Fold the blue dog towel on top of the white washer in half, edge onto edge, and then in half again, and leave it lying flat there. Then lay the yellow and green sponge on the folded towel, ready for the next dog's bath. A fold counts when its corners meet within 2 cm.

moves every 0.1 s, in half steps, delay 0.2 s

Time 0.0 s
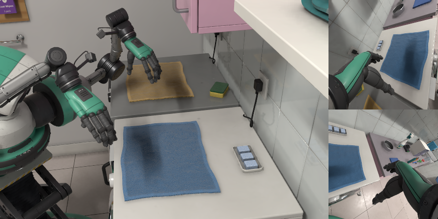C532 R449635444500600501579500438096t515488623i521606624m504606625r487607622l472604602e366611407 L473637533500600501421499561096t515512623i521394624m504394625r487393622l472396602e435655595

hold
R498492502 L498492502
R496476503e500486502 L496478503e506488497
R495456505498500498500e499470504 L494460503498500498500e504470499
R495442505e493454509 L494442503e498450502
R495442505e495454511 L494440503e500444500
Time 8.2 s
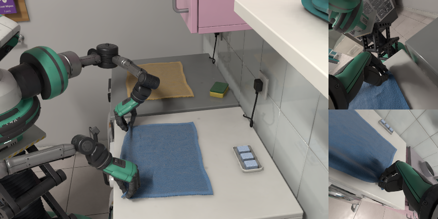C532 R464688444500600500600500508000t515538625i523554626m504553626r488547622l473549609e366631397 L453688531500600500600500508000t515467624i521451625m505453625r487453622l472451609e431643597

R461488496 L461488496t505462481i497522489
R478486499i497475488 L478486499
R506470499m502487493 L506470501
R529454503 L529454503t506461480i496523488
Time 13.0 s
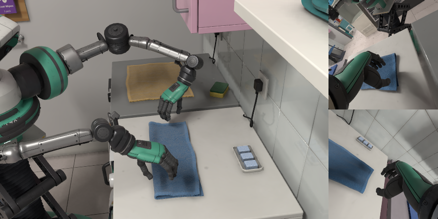C532 R486665432517598499598483506045t515517624i521576625m504576626r487577622l472579609e373626404 L499677533501600501583499556045t515483625i521424626m504423625r488423622l472421609e448616577

R416478455500498520500 L487488508498434500500
R434484465502500518500 L485502508500436500500
R457490477502500514500 L487516506500436502500
R474494485501500510500 L490522503498436502500
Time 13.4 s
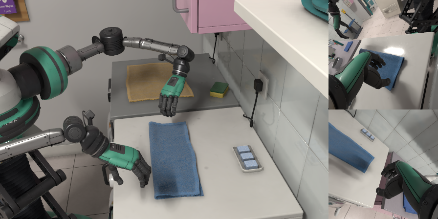C532 R469661423505600500600495507045t515517624i521576625m504576626r487577622l472579609e362623394 L497675534501600501549499587045t515483625i521424626m504423625r488423622l472421609e439628591

R487496493 L492524501498434500500e447598530
L494522501498436500500e450578522
L496518502500452500500
R500502500 L498516502500470500500
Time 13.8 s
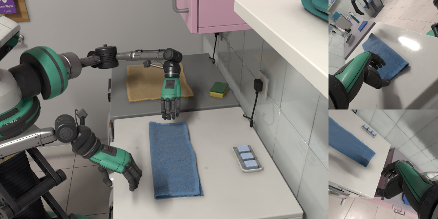C532 R465660421501600500600499507045t515517624i521576625m504576626r487577622l472579609e360622393 L495680534500600500504500600045t515483625i521424626m504423625r488423622l472421609e429647598

L500510500500486500500
L500508500
hold
hold
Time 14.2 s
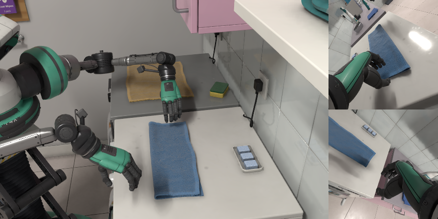C532 R465660421501600500600499507045t515517624i521576625m504576626r487577622l472579609e360622393 L495682534500600500490500600045t515483625i521424626m504423625r488423622l472421609e425652599

hold
L502518500
L506538501
L506542501
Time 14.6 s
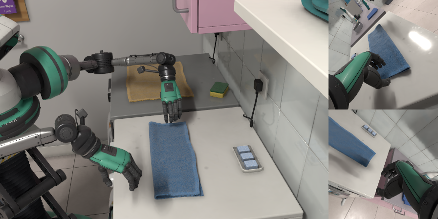C532 R465660421501600500600499507045t515517624i521576625m504576626r487577622l472579609e360622393 L495684534500600500491500600045t515483625i521424626m504423625r488423622l472421609e425652599

L504532502
L502520500
L500512500
hold
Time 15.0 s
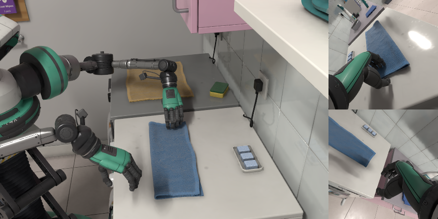C532 R465660421501600500600499507045t515517624i521576625m504576626r487577622l472579609e360622393 L496691535500600500491500600045t515483625i521424626m504423625r488423622l472421609e425653598

hold
hold
L496502500500502500500
L492502499
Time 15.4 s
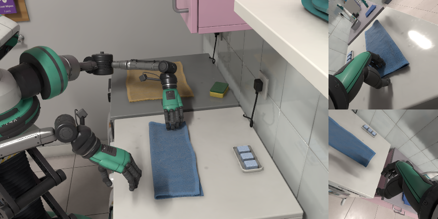C532 R465660421501600500600499507045t515517624i521576625m504576626r487577622l472579609e360622393 L496691535500600500491500600045t515483625i521424626m504424625r488423622l472421609e425653598

L488500499
L486500500i499500500
L486500500
L486500498
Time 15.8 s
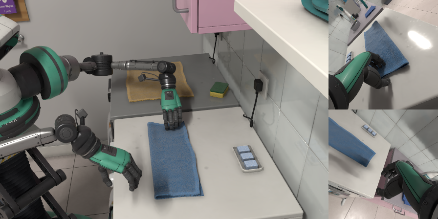C532 R465660421501600500600499507045t515517624i521576625m504576626r487577622l472579609e360622393 L494691534500600500491500600045t515483625i521424626m504424625r488423622l472421609e424655599

L488500497
L490500499m501500500
Li501500500
Li501500499
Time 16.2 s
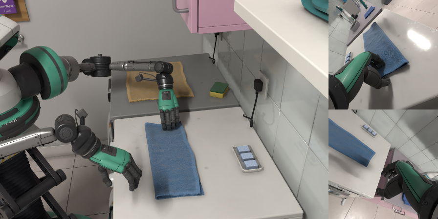C532 R465660421501600500600499507045t515517624i521576625m504576626r487577622l472579609e360622393 L492691534500600500491500600045t515483625i520424626m504424625r488423622l472421609e422656599

hold
hold
L498490500t500497500i500502500m499503500r500503500l500503500
L498478500500502500500t500496500i500503501m499504500r500504500l500504500
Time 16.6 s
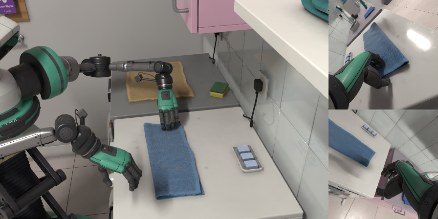C532 R465660421501600500600499507045t515517624i521576625m504576626r487577622l472579609e360622393 L492691534500600500491500600045t515483625i521423625m505424625r488423622l472421609e422656599

L500474500498512500500t500496500i500503501
L502476500498526500500t500496499i500501500m500501500r500505500l500505500
L506474499498542500500t501489498i500504499m500503499r500505500l500505500
L508472499500554500500t499500500i500501500m501500500r500499500l500499500e551432486
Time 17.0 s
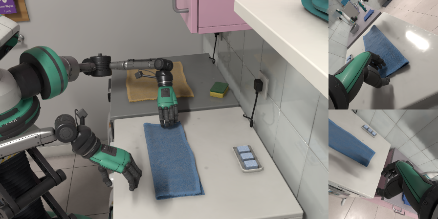C532 R465660421501600500600499507045t515517624i521576625m504576626r487577622l472579609e360622393 L492687534500600499500501600037t515479624i521426625m504427625r488428622l472426609e424654599

L516472500500560500500t500503500e560402479
L522478501498562502500t500505501m500499501e564370464
L531484504498562500500
L535490504500560500500
